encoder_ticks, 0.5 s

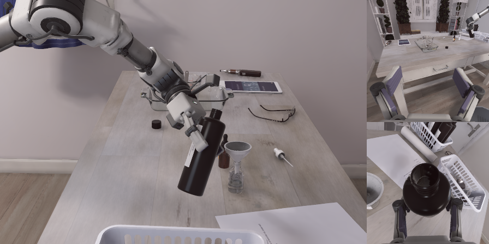R joints 143 55 95 63 82 95, 453 -748 1034, -13 -87 -48, -85 -15 51, 55. L joints 167 88 109 6 -42 74, 506 360 1088, 48 -88 -7, -88 -48 -2, 96. Torso joints 657. Camera -125 -1372 1452, 58 71 -39, 78 -63 1
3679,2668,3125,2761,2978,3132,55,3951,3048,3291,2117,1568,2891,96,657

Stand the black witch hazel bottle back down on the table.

3801,2789,3241,2683,3026,3336,49,3947,3043,3290,2126,1567,2884,96,657
